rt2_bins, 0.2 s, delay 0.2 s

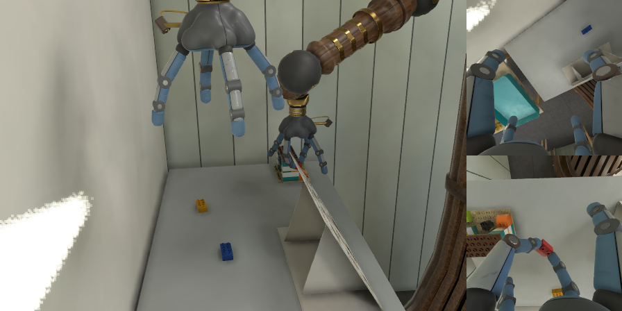R 333 -496 131, 0 0 -100, 87 49 0, 25, tips 0 -21 178, 116 0 177, 0 23 178, -127 0 173. L 773 153 551, 0 0 -100, 0 -100 0, 195, tips 0 110 179, 110 0 179, 0 -110 179, -110 0 179. Camera 964 912 769, -25 -90 -37, -96 28 -5

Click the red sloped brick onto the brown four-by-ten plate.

0 124 109 132 129 128 100 242 128 128 128 128 128 128 128 128 128 128 128 128 128 128 128 128 128 128 0 128 128 128 128 128 128 128 128 128 128 128 128
